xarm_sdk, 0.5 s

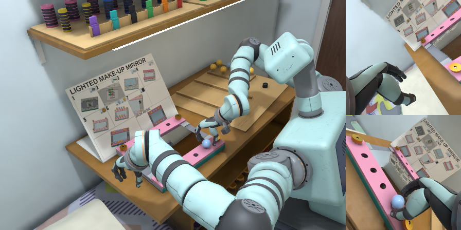R 426 82 68, -1 0 -100, 100 9 -1, 44, tips 13 11 105, 17 67 105, 3 68 105. L 467 427 136, -1 -1 -100, -100 -8 1, 42, tips 12 -12 104, 18 -66 105, 3 -67 105. Base. Camera -12 802 754, 53 -64 -56, -79 -61 -5
right.set_servo_cartesian([425.6, 81.7, 68.2, -179.7, 0.2, 95.0])
right.set_gripper_position(463)
right.move_thumb(12.8, 11.1, 104.6)
right.move_index(17.3, 67.4, 105.1)
right.move_middle(3.5, 67.7, 104.8)
left.set_servo_cartesian([467.5, 426.6, 136.1, 179.7, -0.3, -85.3])
left.set_gripper_position(445)
left.move_thumb(12.4, -11.9, 104.5)
left.move_index(17.7, -66.4, 105.3)
left.move_middle(3.2, -67.2, 104.9)
base.move(0.0, 0.0, 0.0)

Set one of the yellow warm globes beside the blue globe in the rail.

right.set_servo_cartesian([450.1, 4.0, 100.1, -180.3, -0.1, 104.5])
right.set_gripper_position(467)
right.move_thumb(13.0, 10.8, 104.6)
right.move_index(17.2, 68.1, 105.0)
right.move_middle(3.5, 67.8, 104.8)
left.set_servo_cartesian([467.4, 426.3, 136.4, 179.7, -0.2, -85.3])
left.set_gripper_position(439)
left.move_thumb(12.2, -12.8, 104.6)
left.move_index(17.6, -66.4, 105.3)
left.move_middle(3.2, -67.2, 105.0)
base.move(-0.1, -0.1, 0.0)
